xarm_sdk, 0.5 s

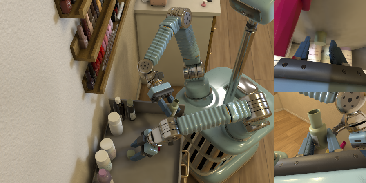R 435 38 151, 13 96 -25, 97 -7 24, 35. L 638 38 40, 51 -39 -77, 61 80 0, 51. Camera 891 519 1101, -33 -54 -78, -80 59 -7
right.set_servo_cartesian([435.2, 37.9, 150.6, 135.9, -69.9, 128.1])
right.set_gripper_position(315)
left.set_servo_cartesian([638.0, 38.1, 39.6, 179.7, 40.0, 142.5])
left.set_gripper_position(459)

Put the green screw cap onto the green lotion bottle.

right.set_servo_cartesian([435.2, 37.8, 150.7, 135.9, -69.9, 128.2])
right.set_gripper_position(261)
left.set_servo_cartesian([646.6, 31.7, 22.9, 179.6, 40.0, 142.5])
